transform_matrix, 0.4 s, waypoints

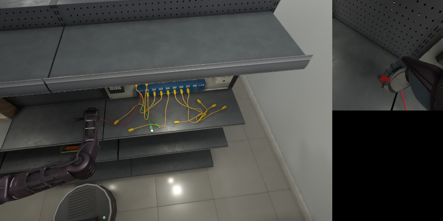R 426 -440 1109, -3 31 -95, 100 -6 -5, 13, tips 13 27 105, 18 53 106, 4 53 105, -10 48 102, -23 49 91. Base. Camera -145 -757 2001, 48 -13 -87, -28 -96 -1
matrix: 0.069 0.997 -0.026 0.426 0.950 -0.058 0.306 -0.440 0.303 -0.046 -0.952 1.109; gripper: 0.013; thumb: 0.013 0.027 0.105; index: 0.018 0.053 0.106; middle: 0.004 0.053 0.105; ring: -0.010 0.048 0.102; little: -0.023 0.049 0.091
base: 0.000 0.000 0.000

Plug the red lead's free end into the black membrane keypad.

matrix: 0.483 0.861 -0.157 0.460 0.836 -0.400 0.377 -0.497 0.262 -0.313 -0.913 1.138; gripper: 0.000; thumb: 0.015 0.046 0.098; index: 0.017 0.042 0.101; middle: 0.004 0.047 0.102; little: -0.023 0.050 0.091
